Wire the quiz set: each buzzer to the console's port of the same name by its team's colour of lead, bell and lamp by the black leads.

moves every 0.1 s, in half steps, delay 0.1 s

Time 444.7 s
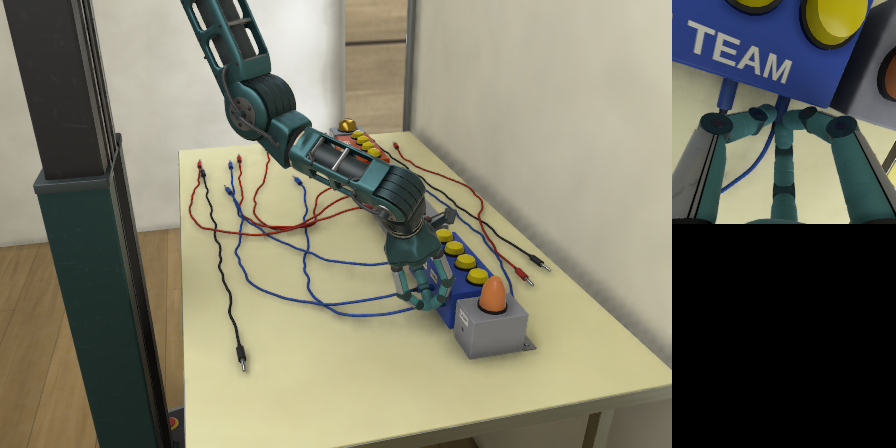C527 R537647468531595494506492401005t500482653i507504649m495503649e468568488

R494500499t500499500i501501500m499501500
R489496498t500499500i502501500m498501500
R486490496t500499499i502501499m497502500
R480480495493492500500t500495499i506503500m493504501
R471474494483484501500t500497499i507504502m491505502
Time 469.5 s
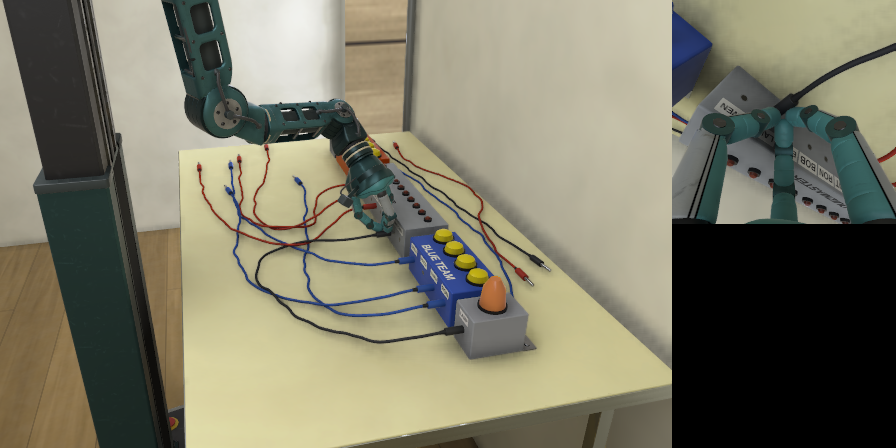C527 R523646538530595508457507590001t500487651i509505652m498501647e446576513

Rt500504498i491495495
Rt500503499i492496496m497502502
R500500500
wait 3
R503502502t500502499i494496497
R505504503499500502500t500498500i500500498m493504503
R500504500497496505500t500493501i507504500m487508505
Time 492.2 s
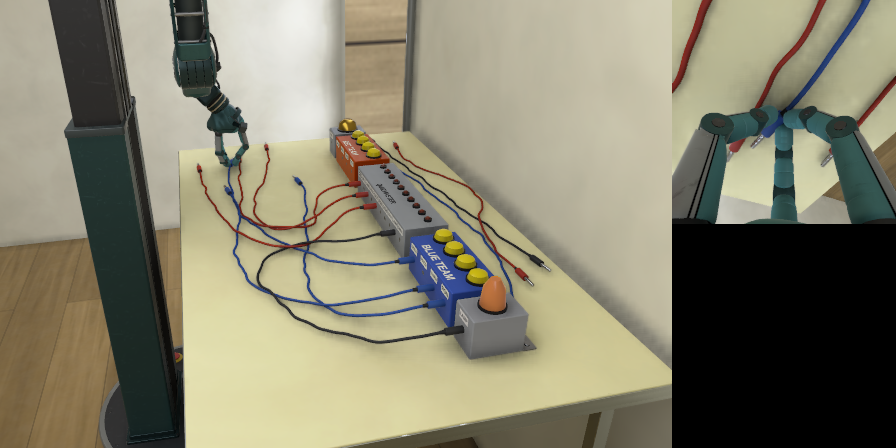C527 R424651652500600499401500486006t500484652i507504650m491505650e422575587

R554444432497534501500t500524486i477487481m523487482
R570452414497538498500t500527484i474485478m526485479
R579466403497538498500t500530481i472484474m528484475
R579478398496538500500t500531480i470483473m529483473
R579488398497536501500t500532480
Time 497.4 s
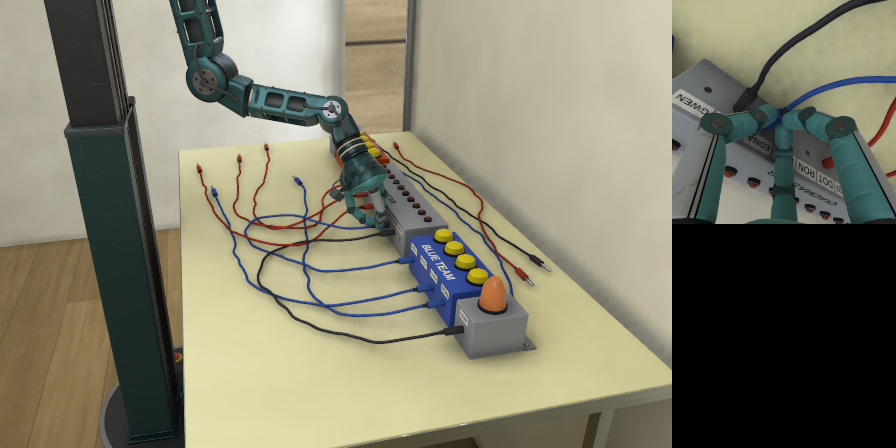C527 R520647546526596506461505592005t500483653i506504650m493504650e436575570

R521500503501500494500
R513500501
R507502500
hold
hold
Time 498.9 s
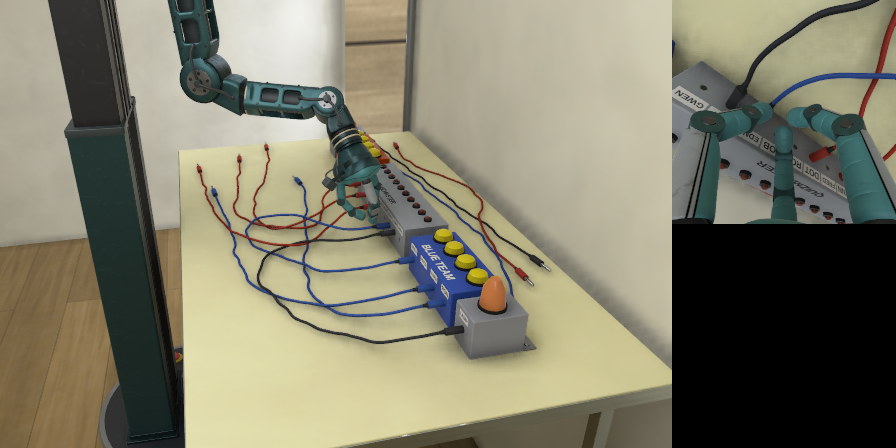C527 R513643548521598502462506592018t500477653i513507650m487507650e430576571

R410474589486472527500t500502500i503502502m497502502
R406482591489464522500i502501501m498501501
R402490591490458517500
R400494590491454515500
R398498586492450514500
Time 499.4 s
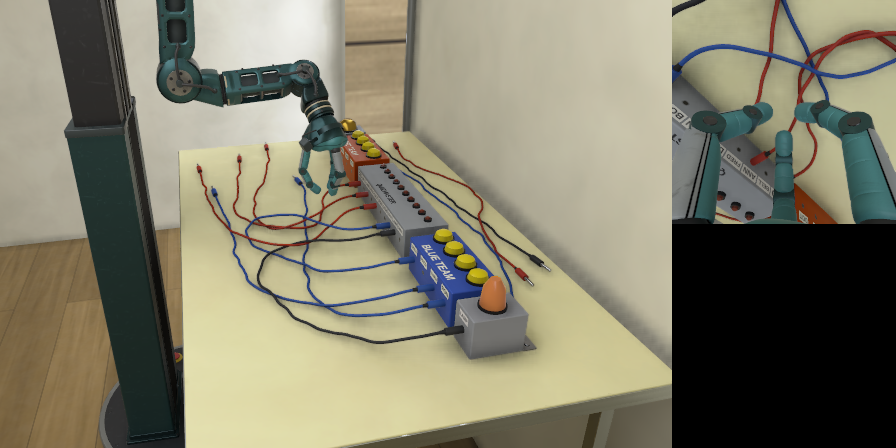C527 R487636572501600490435508576026t500478653i518511652m482511652e412575566

R397500583496448511500
R397502576497450510500
R399502568498450508500
R401504560499450506500
R400506555501450505500
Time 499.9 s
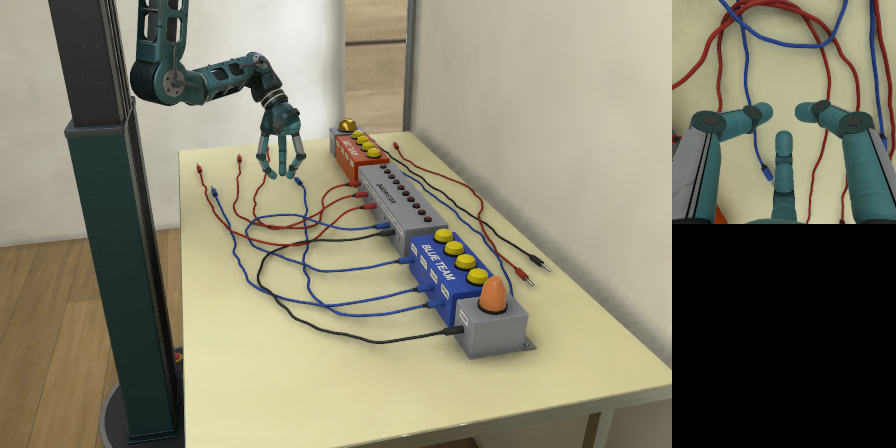C527 R461636591500599484408506539026t500478652i519511652m482511652e415572549

R399508552503450507500
R398510546506450506500
R397512541506448506500
R401518534510450506500
R407524526514452508500
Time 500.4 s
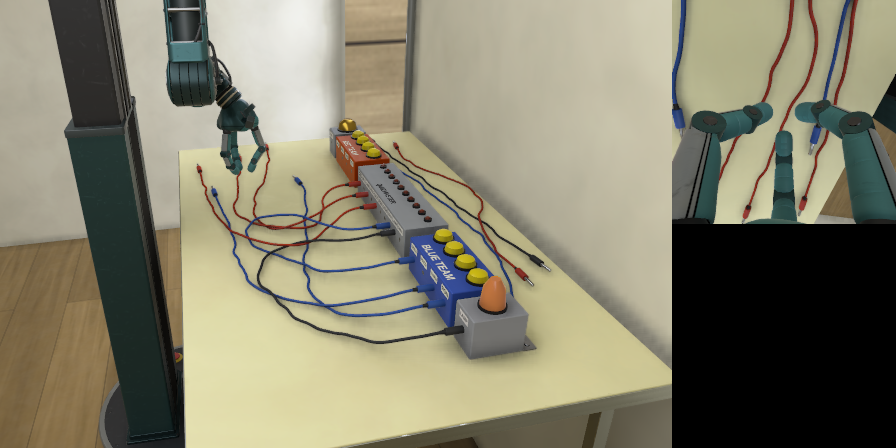C527 R438638602504599487400504499026t500478652i519511652m482511652e431572546

R428530515515460509500
R449532507517470510500
R473522503512484507500
hold
R497502501
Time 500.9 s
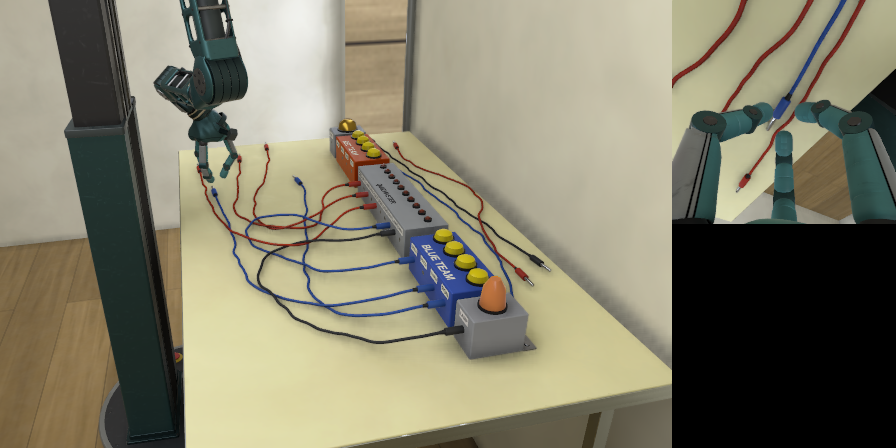C527 R421644606501600500405501469026t500478652i519511652m482511653e442571549

hold
R499504502
R496522500
R491544499
R491550499
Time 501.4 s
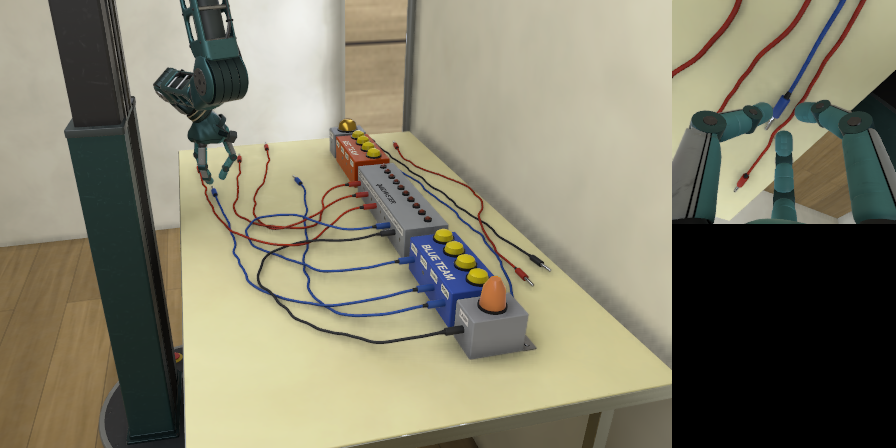C527 R421647606500600500405500469026t500478652i519511652m482511653e442572551

R495540501
R500526500
R500518500
hold
hold
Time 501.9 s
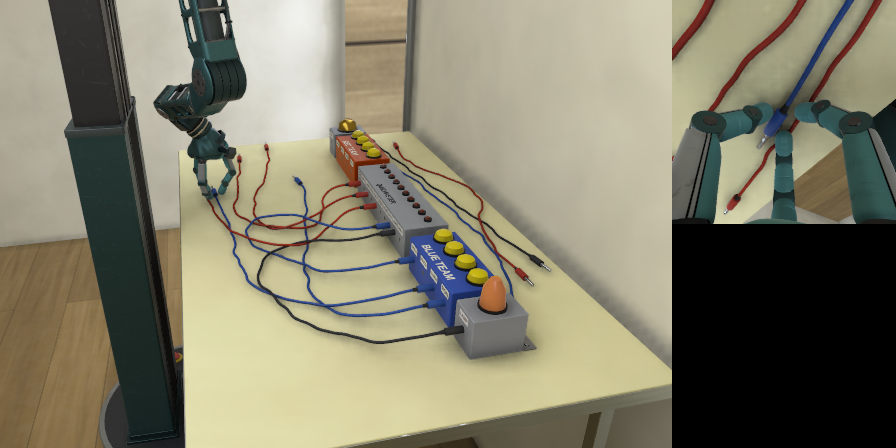C527 R420655606500600500405500469026t500478652i519511652m482511652e440572553

R500504500
hold
hold
Ri500500501
Rt500502500i499499501m501499501
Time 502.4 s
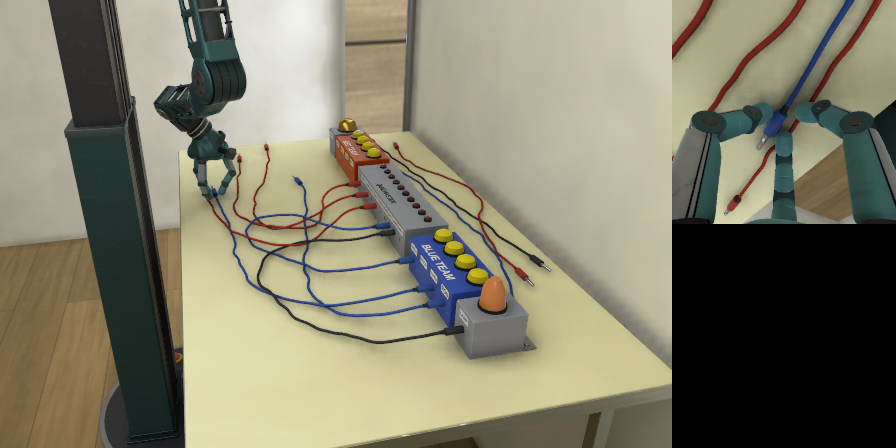C527 R420655606500600500405500469026t500478652i519511652m482511652e440572553

Rt500505500i496498500m504498500
Rt500505500
R500504500t500505500i498499500m505497500
Ri501500500m505497500
Rt500499500m505497500
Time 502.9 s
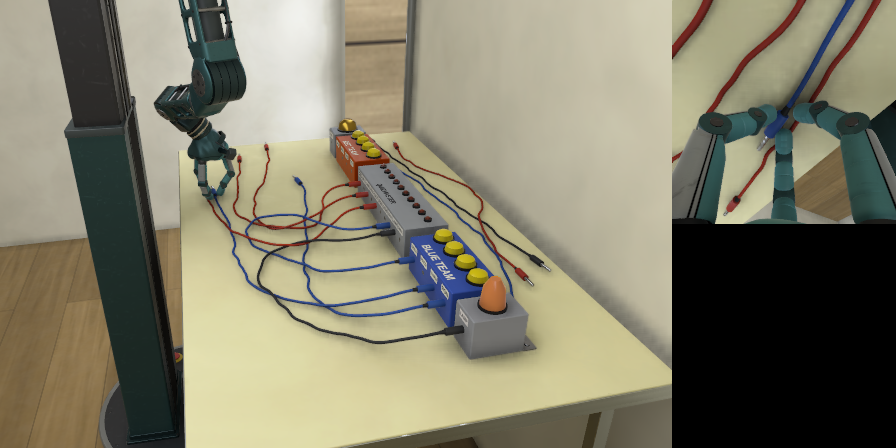C527 R420655606500600500405500469020t500483653i517510652m484509653e440572553

Rt500511495i487492494m513492493
Rt500522488i473484483m526485481
Rt500531480i464480471m535480468
Ri471483476m533481471
hold
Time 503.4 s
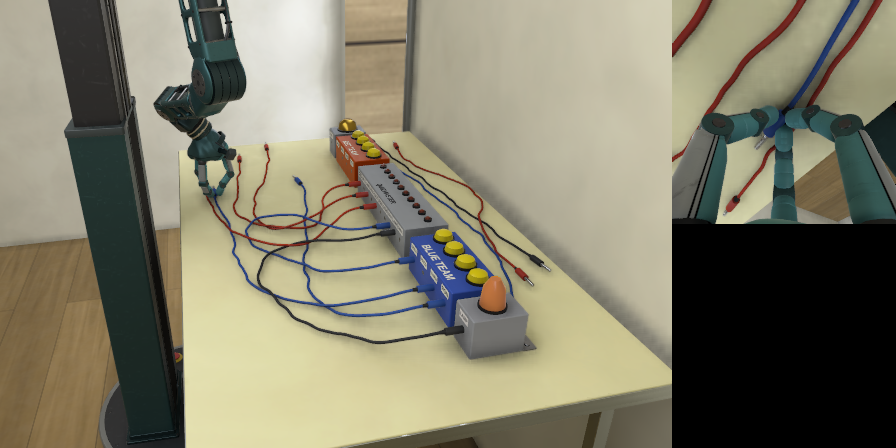C527 R420656606500600500405500469007t500485652i508505649m491505650e440572553

Ri474485477m529483474
hold
hold
hold
R505484499495506501500
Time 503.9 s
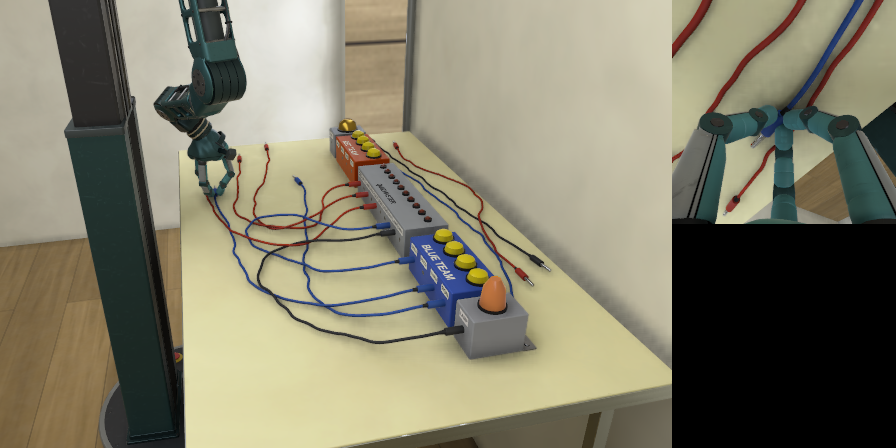C527 R420656606500600500405500469006t500484652i507504649m492504650e440572553

R513466498488514500500
R532448493482526499500
R551440484479534497500
R575444468478542498500
R592454455479546499500
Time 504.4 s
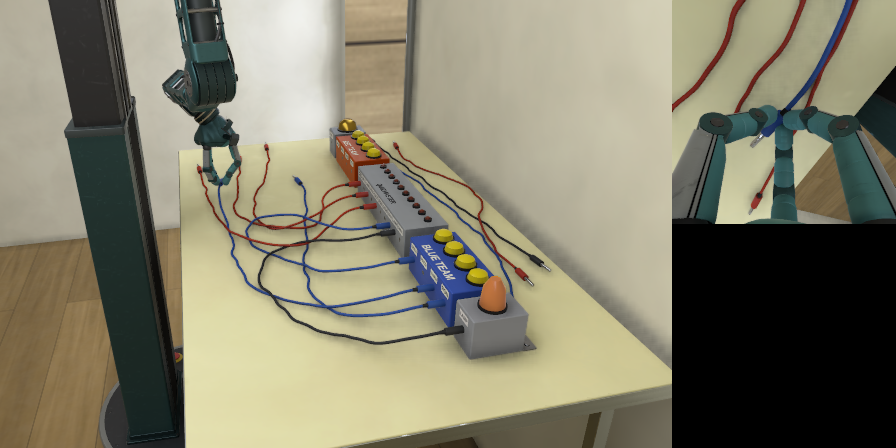C527 R428644604499599487401498489006t500484652i507504649m492504650e433572548

R599466447482546499500
R596478443485544498500
R593486441489540498500
R592490439492538498500
R593494434494538499500i475484477m527483475
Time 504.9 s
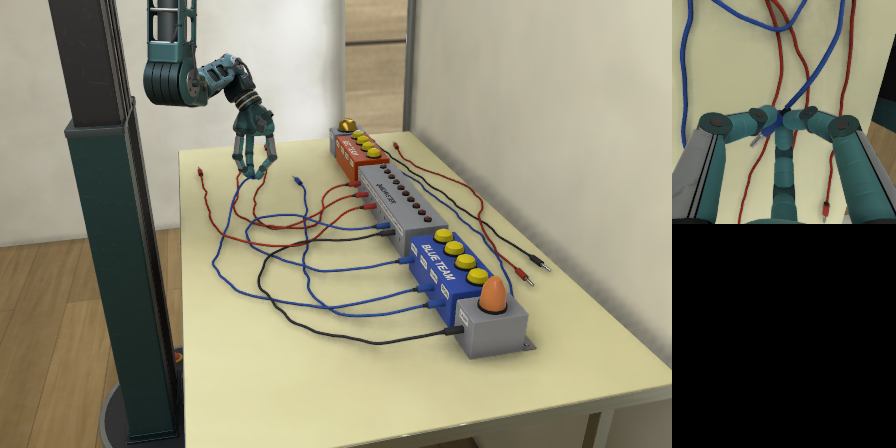C527 R452637589490597476404497529006t500484652i507504649m493504650e413572549

R591498429495538497500
R593500422496536495500i475484477m527483475
R594502416496536495500i475484477m527483475
R596502413499538495500i475484477m527483475
R594504409500538493500i476484477m527483475
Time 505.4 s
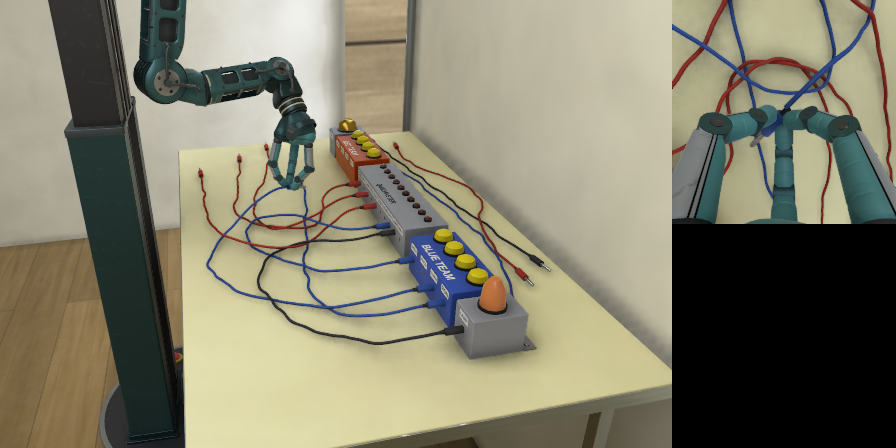C527 R476637569483596478420499560005t500484652i507504649m493504650e413575567

R591508405501538491500i476484477m527483475
R588510403501538491500i476484477m527483475
R584512401503536488500i476484477m526483475
R582516402506534485500i476484477m526483475
R578520404509534482500i476484477m526483475
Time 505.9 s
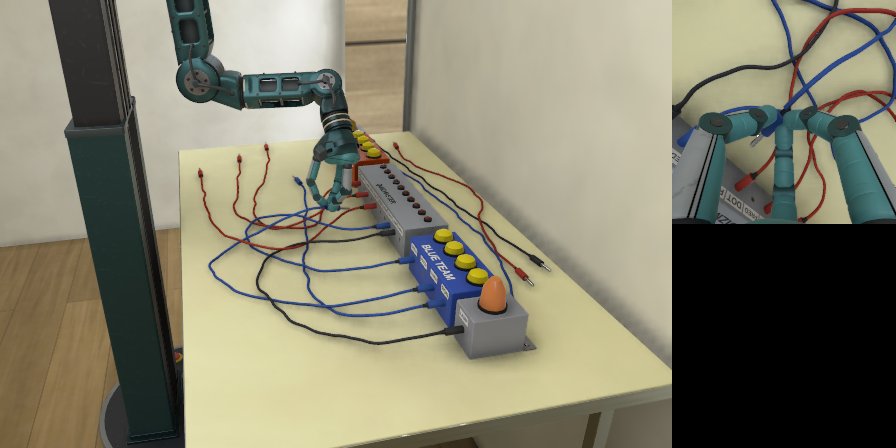C527 R498639544483598487445501583005t500484652i507504649m493504650e434576571

R568524417509528477500i476483477m526483475
R557530436510522476500i476483477m526483475
R544534461512514477500i476483477m526483475
R533530480510508480500i476483477m526483475
R516518493505504487500i476483477m526482475
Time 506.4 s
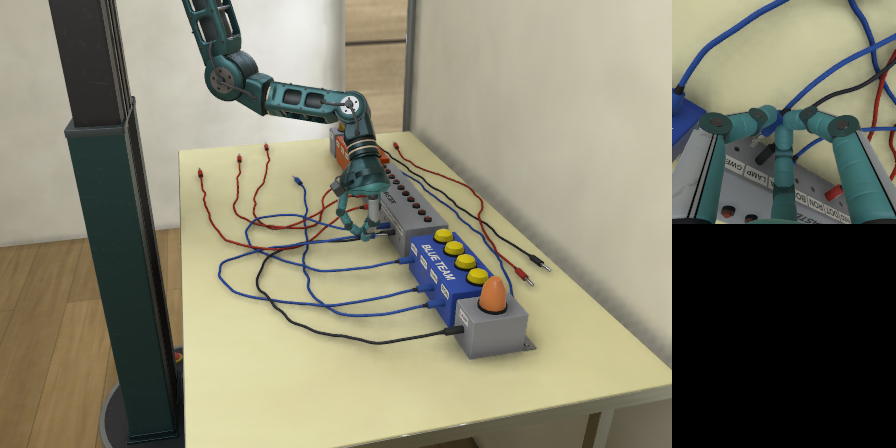C527 R513646527499600500464500593005t500484652i507504649m493504650e446573565

R505508499i476483477m526482475
Ri476483477m526482475
Ri476483477m526482475
Ri476483477m526482475
Ri476483477m526482475
R502500501500498500500i476483477m526482476
R507500504500496500500i476482477m526482476
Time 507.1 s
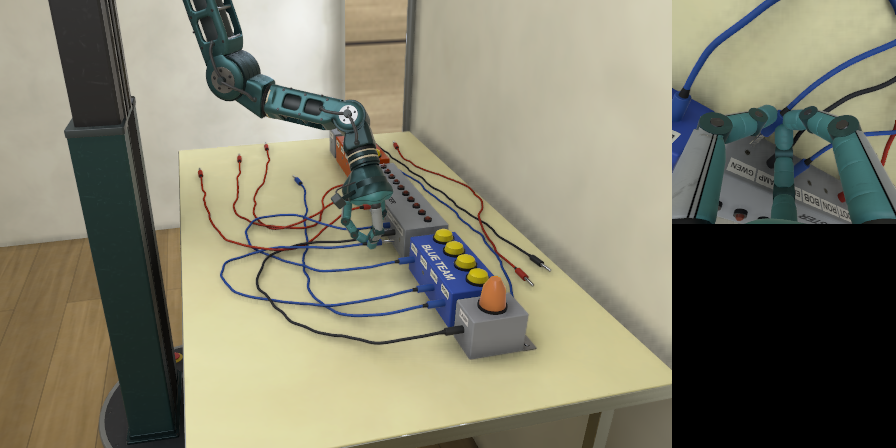C527 R514648526504600501465500594005t500484652i507504649m493504650e446573564

R513500505499494497500i476482477m526482476
R516502505i476482477m526482475
R516502505i477482477m525482475
R517500503i477482477m525482475
R514498504i477482477m525482475
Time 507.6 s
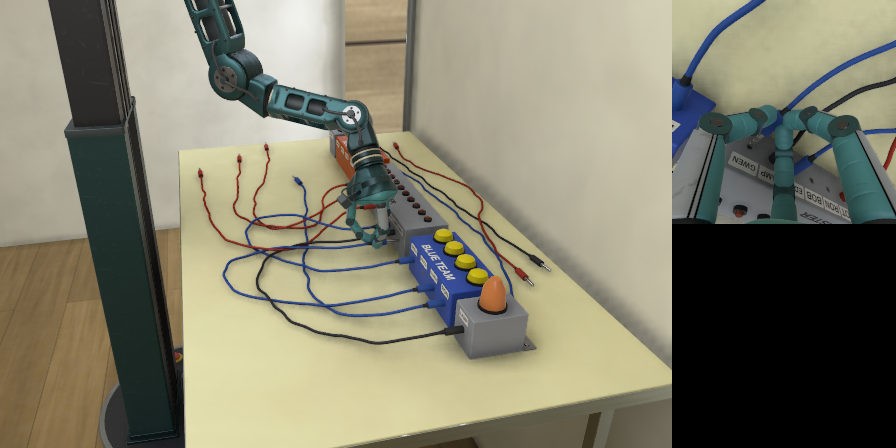C527 R517648528505600501462501592005t500484652i507504649m493504650e448573564

Ri477482477m525482476
R503500502i477482477m525482476
Ri477482477m525482476
R500500500500498500500i477482477m525482476
Ri477482477m525482476
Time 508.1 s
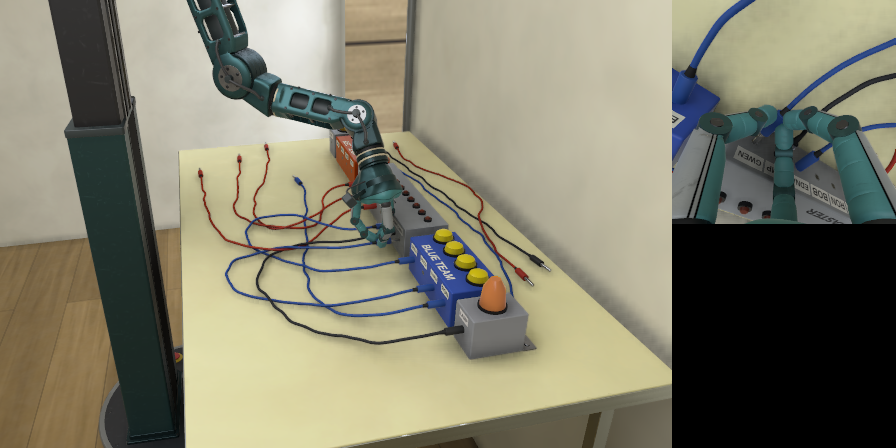C527 R519648528505600501462501592005t500483652i507504649m493504650e449572564

Ri477482477m525482476
Ri477482477m524482476
Ri477482477m524482476
Ri477482477m524482477
R503500502502500497500i477482477m524482477
R508500502504500486500i477481477m524482477
R512498503506500478500i477481477m524482477
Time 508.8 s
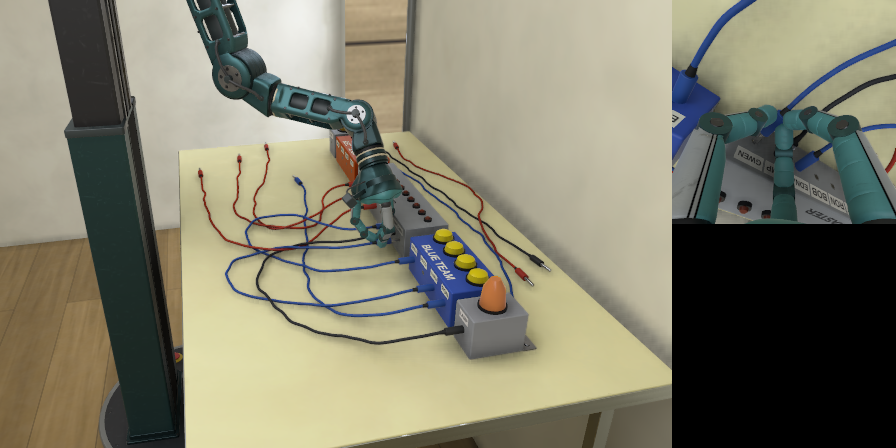C527 R519648528506600502461501592005t500483652i507504649m493504650e448573564

R517496503506500474500i477481477m524482477
R523494504505500473500i477481478m524482477
R530492504505500473500i478481478m524482477
R533492503504500477500t500532480i478482478m524482477
R539490505505498480500i478482479m523482477
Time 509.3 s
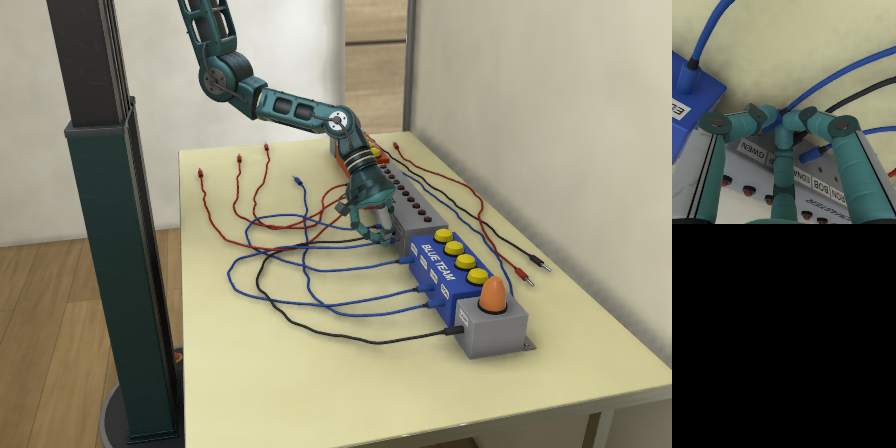C527 R521648528525597506462504593005t500483652i507504648m493504650e441574565

R547486507503500483500i475486478m528484474
R554486507
R559486507501500491500
R556488508499498495500
R554490507499498495500
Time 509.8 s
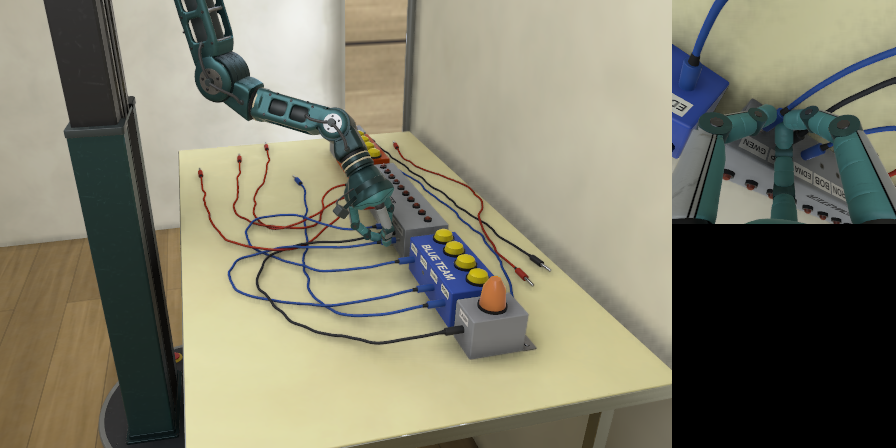C527 R521648529527596507462504593006t500483652i508504648m494504650e443574565

R553492508500500493500
R549494508
R541496506
R535498504
R527500502
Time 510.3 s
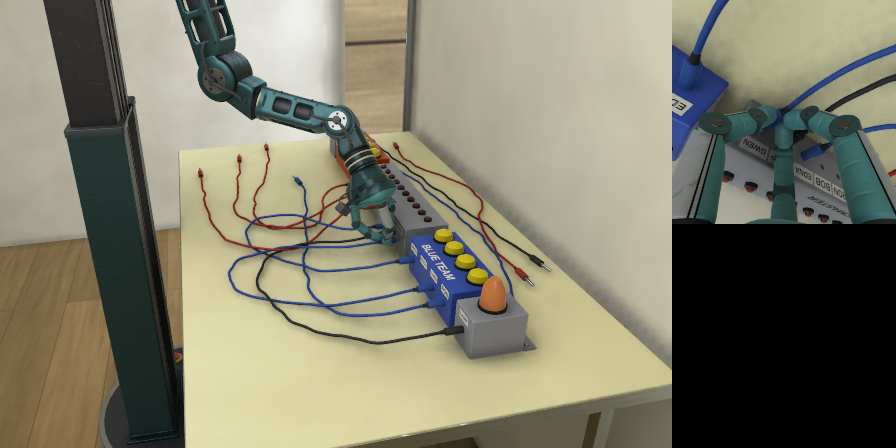C527 R521648529525597506462504593006t500483652i508504649m493504650e443574565

R524500503
hold
hold
R527494505
R530488504
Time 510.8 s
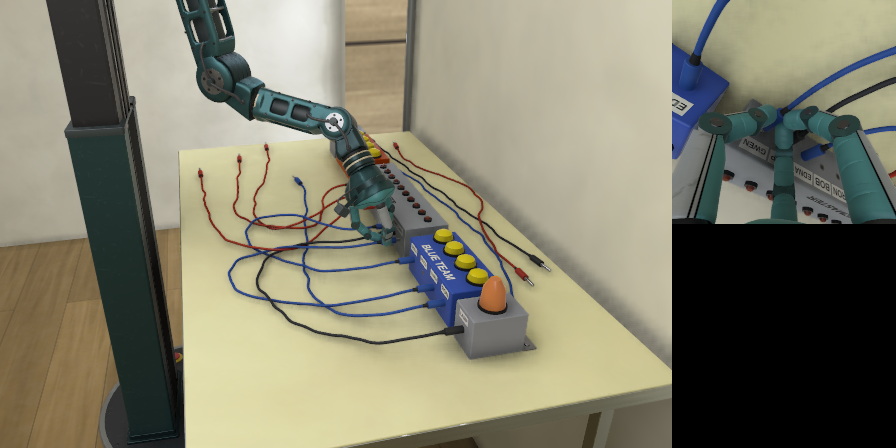C527 R521648529527596506462505593006t500483652i508504648m493504650e442574565

R535486504
R539484505
R544482505
R546484504
R545484503
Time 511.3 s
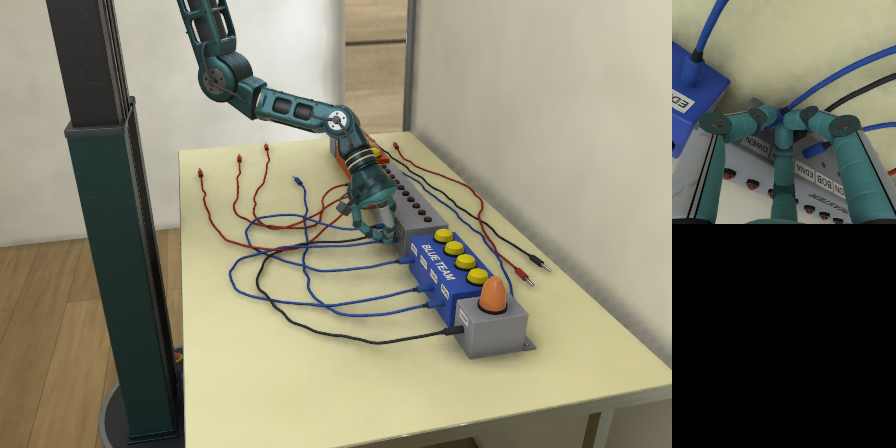C527 R523647529525597506462504593006t500483652i508504649m493504650e444574565

hold
R536482503501500491500
hold
hold
R535488504
